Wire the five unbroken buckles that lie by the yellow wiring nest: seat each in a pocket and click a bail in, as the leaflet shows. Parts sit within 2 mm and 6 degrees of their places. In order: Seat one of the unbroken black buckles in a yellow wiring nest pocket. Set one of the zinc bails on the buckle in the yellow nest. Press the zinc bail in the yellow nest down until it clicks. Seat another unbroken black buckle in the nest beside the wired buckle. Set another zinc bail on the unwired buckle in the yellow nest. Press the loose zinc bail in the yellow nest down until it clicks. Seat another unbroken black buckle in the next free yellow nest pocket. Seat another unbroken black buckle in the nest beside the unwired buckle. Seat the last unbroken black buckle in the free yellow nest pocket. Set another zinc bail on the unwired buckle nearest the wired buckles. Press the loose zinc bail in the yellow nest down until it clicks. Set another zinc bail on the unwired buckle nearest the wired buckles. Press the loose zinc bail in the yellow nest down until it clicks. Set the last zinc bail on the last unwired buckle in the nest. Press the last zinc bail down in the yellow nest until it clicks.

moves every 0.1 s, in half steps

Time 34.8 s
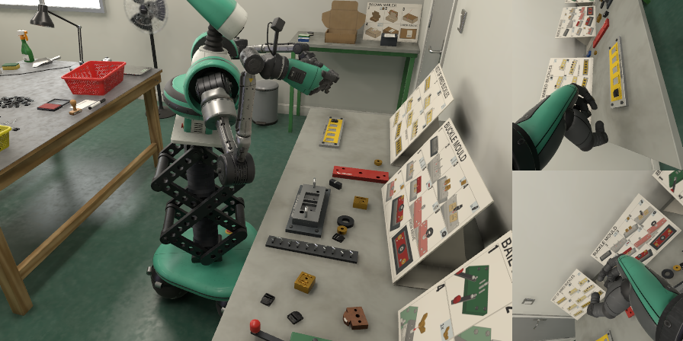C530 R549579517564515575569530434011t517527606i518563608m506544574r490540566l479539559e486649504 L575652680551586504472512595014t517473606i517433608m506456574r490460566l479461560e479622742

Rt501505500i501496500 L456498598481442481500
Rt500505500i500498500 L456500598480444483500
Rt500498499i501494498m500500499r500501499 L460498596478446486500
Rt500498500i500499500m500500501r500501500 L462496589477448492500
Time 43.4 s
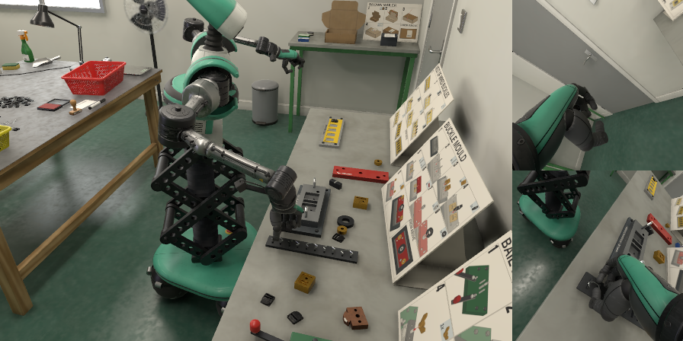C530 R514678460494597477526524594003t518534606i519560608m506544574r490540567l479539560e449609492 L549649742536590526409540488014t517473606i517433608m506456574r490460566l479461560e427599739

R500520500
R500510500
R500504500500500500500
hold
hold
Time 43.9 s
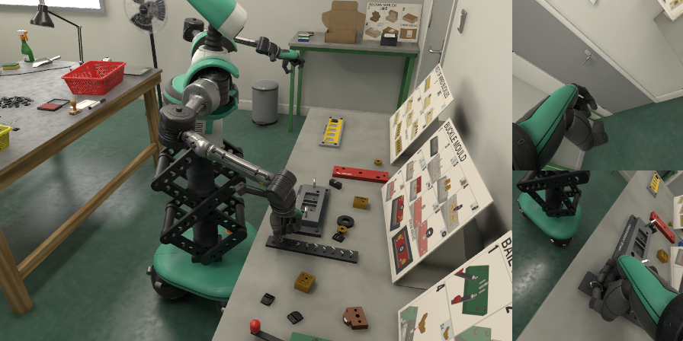C530 R515680460494597477525524594003t518534606i519560608m506544574r490540567l479539560e449609492 L549649742536590526409540488014t517473606i517433608m506456574r490460566l479461560e427599739

hold
R500504500
R500506500
R498506499i499501501
hold
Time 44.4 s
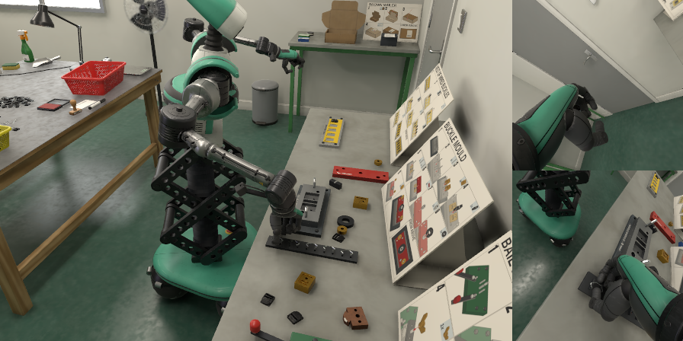C530 R515680460494597477525524594003t518534606i518559607m506544574r490540567l479539560e449609492 L549649742536590526409540488014t517473606i517433608m506456574r490460566l479461560e427599739

Ri499502502
hold
Rt500502500i500499502
R499498497508498498500t500505500i500497501
R499492497518498495500i500497501
R503494502523498494500i501495500
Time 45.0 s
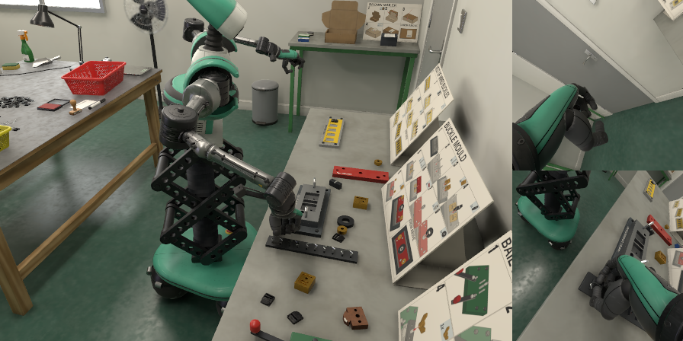C530 R514680460496598483525518595000t518537606i518557608m506544574r490540567l479539560e451610492 L549649742536590526409540488014t517473606i517433608m506456574r490460566l479461560e427599740

R507498507522498495500t500502500i501495500
R507500507514498497500i501495500
Rt500503500i500497500
Rt500503500
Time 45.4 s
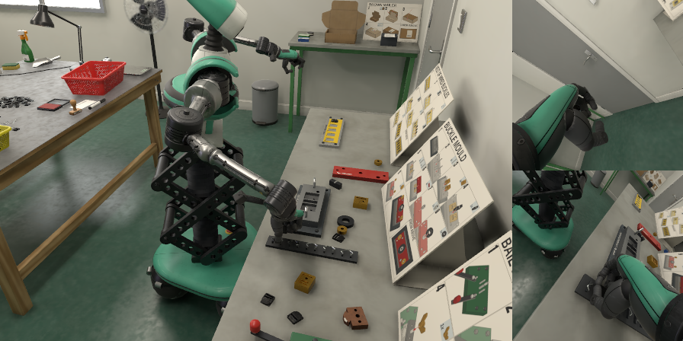C530 R516680461498600493524507597000t518539606i519552608m506544574r490540567l479539560e454611491 L549649742536590526409540488014t517473606i517433608m506456574r490460566l479461560e427599739

Rt500504500
Rt500500499i500497498r500500499l500500499
Rt500502498i501495497m500500497r500500497l500500497
Rl501500497
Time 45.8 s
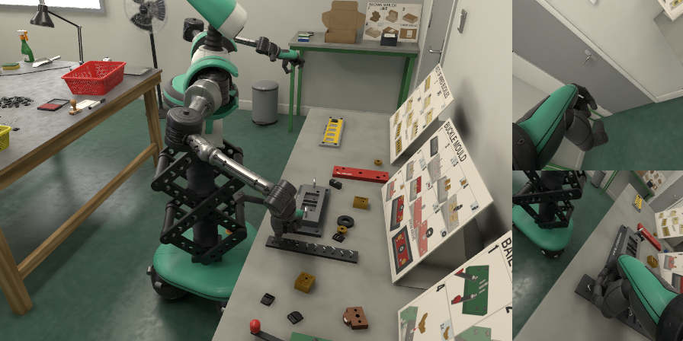C530 R516680461498600493524507597000t518540606i519551608m506544574r490540565l478539559e454611491 L549649742536590526409540488014t517473606i517433608m506456574r490460566l479461560e427599739

Rt501503498m500500497r500500497
R498496499m500500497r500500497l501501498
R498494499
R498488499t500504498m500500497r500500497l500500498
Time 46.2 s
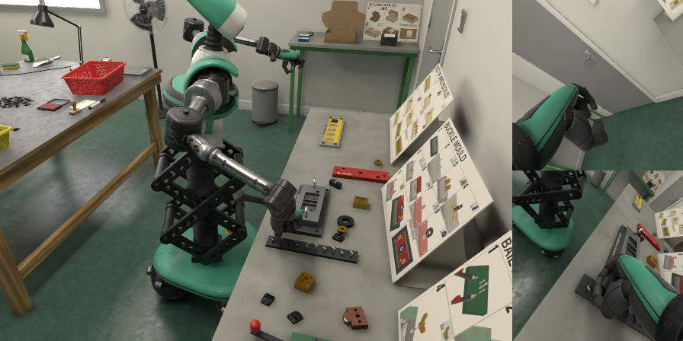C530 R516679461498600493524507597000t518540606i519551608m507544570r490540562l479540556e453611491 L549649742536590526409540488014t517473606i517433608m506456574r490460566l479461560e427599739

R499482497m500500497r500500497l500500498
R500476493
R499478490m500500497r500501498l500501498
R500486493
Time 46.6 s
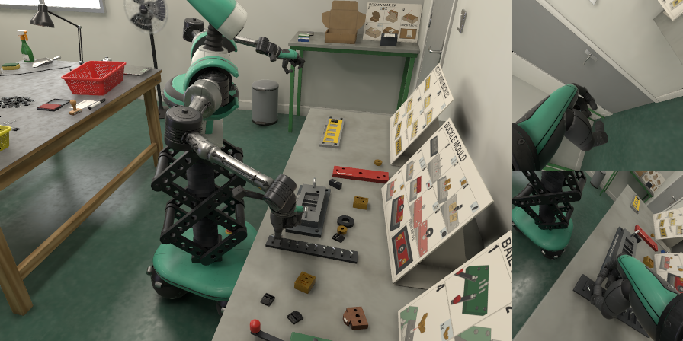C530 R515675460498600493525507597000t518540606i519551608m507544566r490540559l479540553e453610491 L549649742536590526409540488014t517473606i517433608m506456574r490460566l479461560e427599739

hold
Rm500501499r500501499
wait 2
R500496500
R502490501
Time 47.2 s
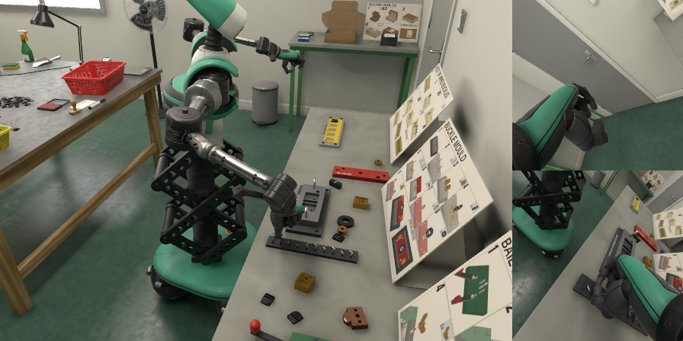C530 R515674459498600493524507597000t518540606i519551608m507545564r490541558l479541553e454610491 L549649742536590526409540488014t517473606i517433608m506456574r490460566l479461560e427599739

R503480502499502497500
R509468508496504495500
R519448522490506489500
R532434535483508482500
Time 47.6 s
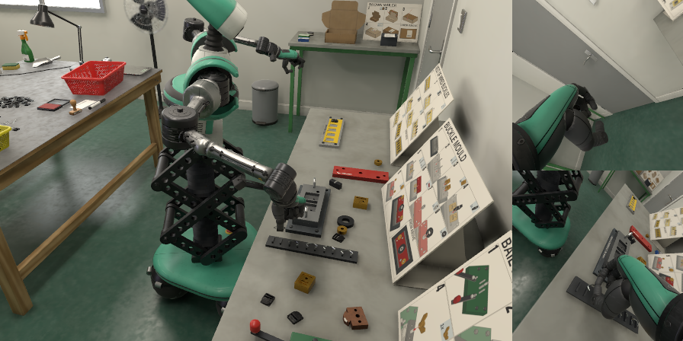C530 R517669461501600491526508596000t518540606i519551608m507545564r490541558l479541553e450609492 L549649742536590526409540488014t517473606i517433608m506456574r490460566l479461560e427599739

R544426550480514475500
R558430561481518474500
R573448571488520474500e472510510
R583468577497520475500
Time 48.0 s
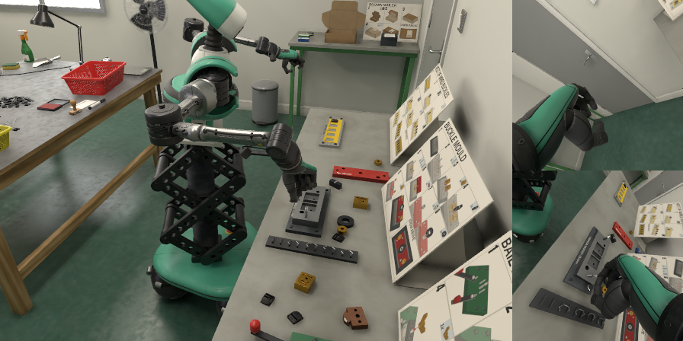C530 R530654473517596476540516590000t518540606i519551608m507545564r490541558l479541553e441609494 L549649742536590526409540488014t517473606i517433608m506456574r490460566l479461560e427599739

R590486582506522475500
R593494584510522478500
R592500586513522480500 L500500500
R592502586514524478500
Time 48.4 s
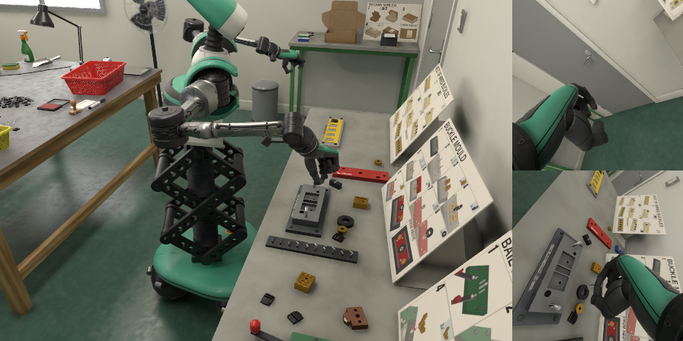C530 R549652490527593477555504583000t518540606i519551608m507545564r490541558l479541553e444610493 L549649742536590526409540488014t517473606i517433608m506456574r490460566l479461560e427600739

R594502587514524478500
R594502587514522478500
R590502589516522479500
R585502593516522482500e557502489
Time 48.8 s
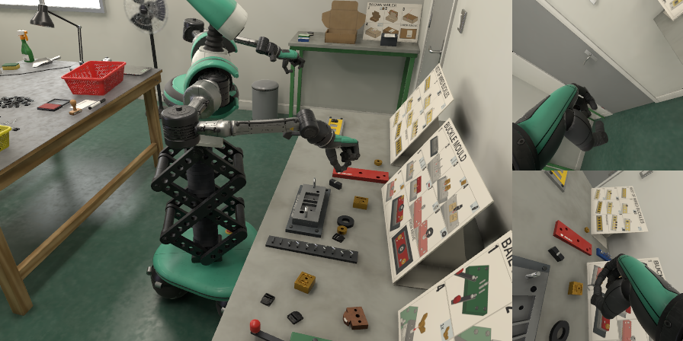C530 R569652507537591481568488572000t518540606i519551608m507545564r490541558l479541553e453609491 L549649742536590526409540488014t517473606i517433608m506456574r490460566l479461560e427600739

R576502599520522484500
R567500607520522487500
R555504614523522491500
R550502618524522492500
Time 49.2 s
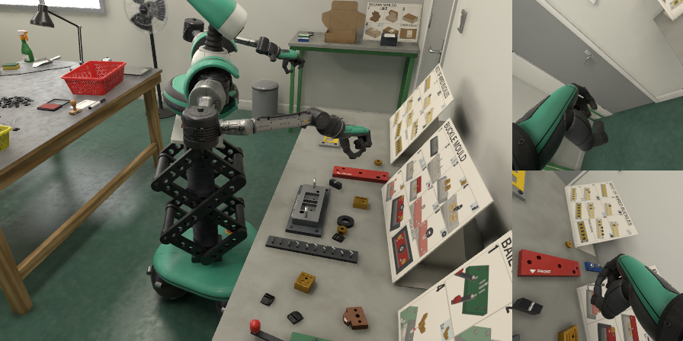C530 R583652529542590487577473558000t517540606i519551608m507545564r490541558l479541553e467609490 L549649742536590526409540488014t517473606i517433608m506456574r490460566l479461560e427599739

R547502619526522493500
R547502619526522493500
R546502617525522495500
R543502618524522496500
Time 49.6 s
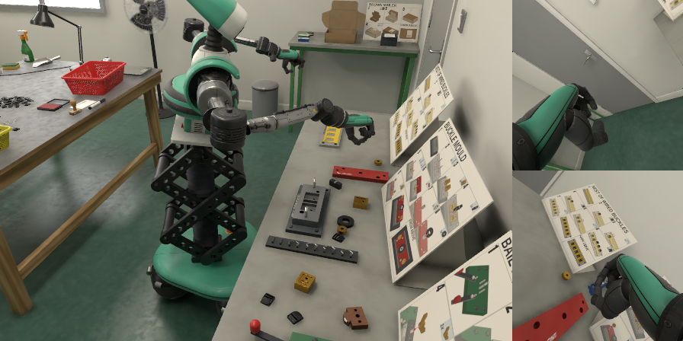C530 R592652554544590497583460540000t517540606i519551608m507545564r490541558l479541553e485611492 L549649742536590526409540488014t517473606i517433608m506456574r490460566l479461560e427599739

R534500622523522498500e605508539
R521500623523522501500e605508551
R508498624521522504500e601510558
R497502627521524509500e598514566
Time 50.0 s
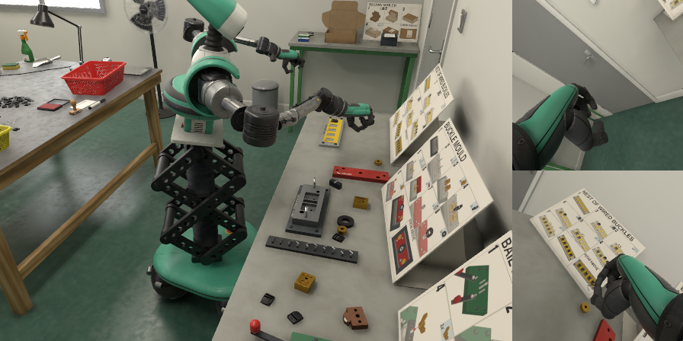C530 R597652579544590504588456520000t517540606i519551608m507545564r490541558l479541553e506613502 L549649742535590526409540488014t517473606i517433608m506456574r490460566l479461560e427599740

R492500628520524510500e597514579
R490500627520524513500e592512590
R488500626518522512500e584514599
R487498627517522514500e576512611
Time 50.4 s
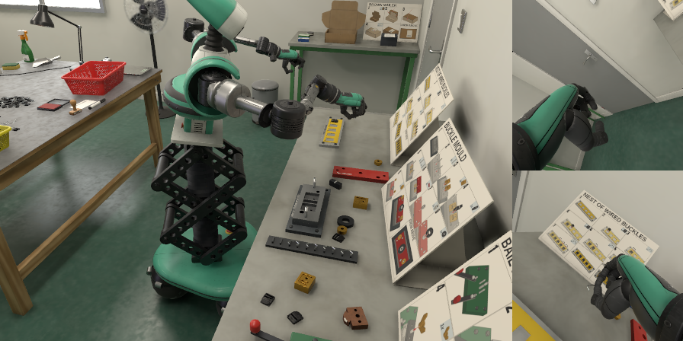C530 R595652606538592511593462499000t517540606i519551608m507545564r490541558l479541553e525616520 L549649742535590526409540488014t517473606i517433608m506456574r490460566l479461560e427599739

R487500627517522514500e566512619
R488502623516522515500e554510623
R490514612512522518500e541512621
R492526602509518523500e528514615
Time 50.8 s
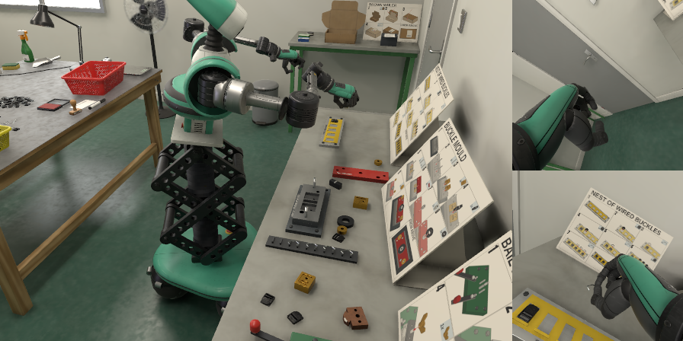C530 R593654631529594516594474480000t517540606i519551608m507545564r490541558l479541553e537618545 L549649742536590526409540488014t517473606i517433608m506456574r490460566l479461560e427599740

R495544585502514530500e516518605
R498558570499512535500e506518594
R498562558497510534500
R499558549497508531500
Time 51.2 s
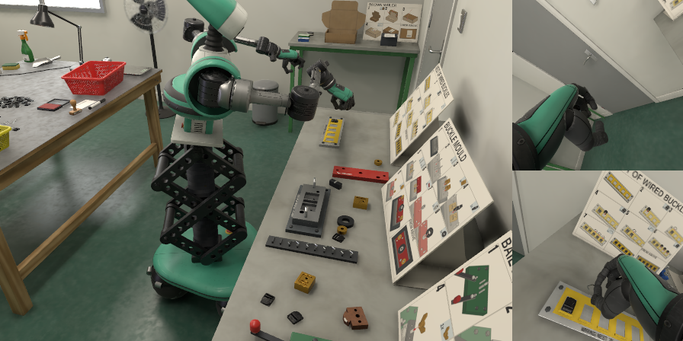C530 R591665646509599514595496471000t517540606i519551608m507545564r490541558l479541553e539622565 L549649742536590526409540488014t517473606i517433608m506456574r490460566l479461560e427599739

R499544535498506522500
R500528522499504513500
hold
R499504502501500503500
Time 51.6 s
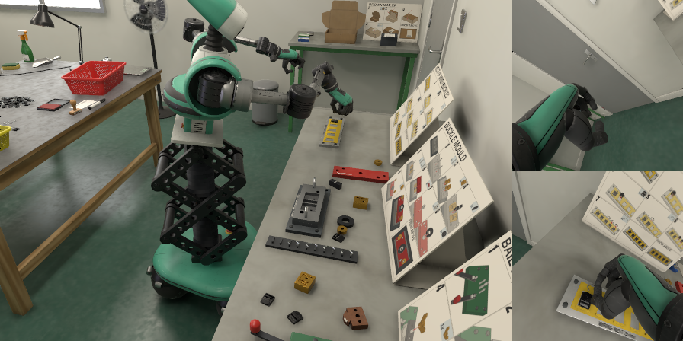C530 R591671652497599512594507467000t517540606i519551608m507545564r490541558l479541553e538624574 L549649742536590526409540488014t517473606i517433608m506456574r490460566l479461560e427599739

hold
R500500500
hold
R500504500
R501512498
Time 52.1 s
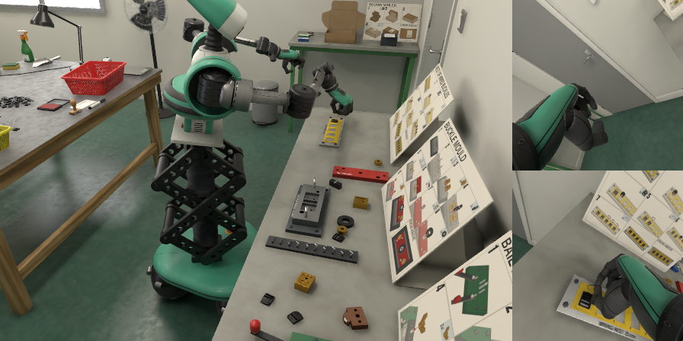C530 R591672652497599512594507468000t517540606i519551608m507545564r490541558l479541553e538624574 L549649742536590526409540488014t517473606i517433608m506456574r490460566l479461560e427599739

R501522498
R501526498
R500526500
R500520500
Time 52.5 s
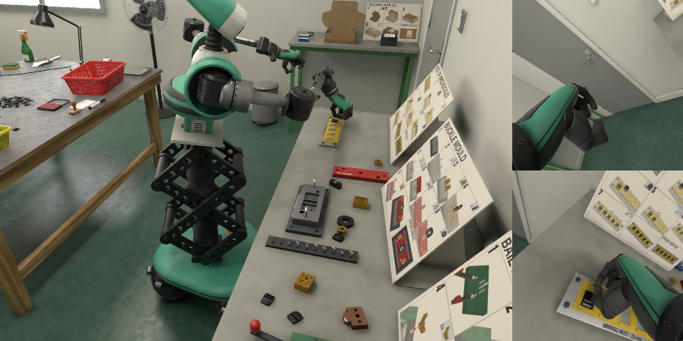C530 R591677652497599512594507468000t517540606i519551608m507545564r490541558l479541553e537626574 L549649742536590526409540488014t517473606i517433608m506456574r490460566l479461560e427599739

R500514500
R500508500
hold
hold
